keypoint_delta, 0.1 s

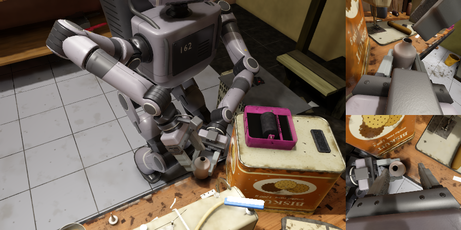R 58 652 485, 49 85 -21, -40 0 -92, 68. L 85 729 501, -39 15 -91, -92 0 39, 47. Camera 1530, 0 71 71, 100 1 0

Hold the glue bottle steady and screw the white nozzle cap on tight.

R455489471500500498497500499 L500500500507500497493500503
